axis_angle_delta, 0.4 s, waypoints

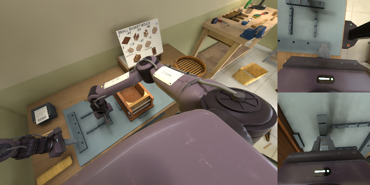R 482 -12 68, 17 0 -98, -2 100 0, 22. L 405 203 134, 0 -42 -91, -100 -1 0, 0. Base. Head -35 56. Camera 115 -38 778, 46 -32 -83, -57 -82 0

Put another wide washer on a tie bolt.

right position: -0.7 -2.2 11.1; rotation: 0.04 0.08 1.00 19.2; gripper: 0.0
left position: 0.0 0.0 0.0; rotation: 0.87 -0.47 0.16 0.1; gripper: 0.0
base: 0.0 0.0 0.0
head: 0.2 0.0
